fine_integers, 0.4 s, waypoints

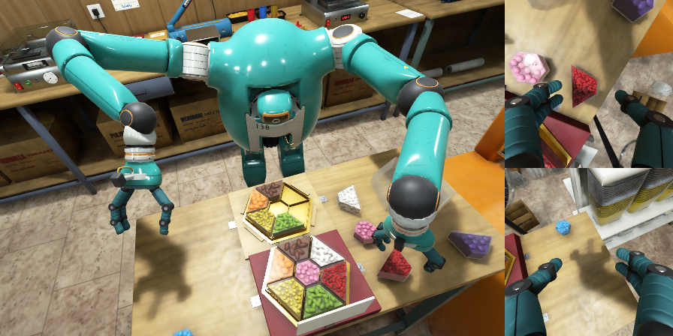R 528 -353 194, 63 -14 -76, -21 -98 0, 80, tips 0 -49 146, 12 48 147, -12 48 147. L 620 220 90, 0 27 -96, 77 62 17, 78, tips 0 48 145, 12 -47 146, -12 -47 146. Camera 858 -94 683, -69 0 -72, 9 99 -9
52834,-35297,19428,28643,-3028,10499,7983,0,-4893,14567,1152,4789,14702,-1151,4810,14682,61971,22025,9003,-12767,-27202,-3737,7766,0,4784,14537,1151,-4693,14634,-1152,-4692,14634

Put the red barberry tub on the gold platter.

52838,-35288,19392,28643,-3033,10489,7981,0,-4836,14559,1151,4817,14702,-1152,4841,14681,62052,21895,5029,-12694,-27214,-3733,6180,0,3969,14535,1151,-3837,14633,-1152,-3836,14633
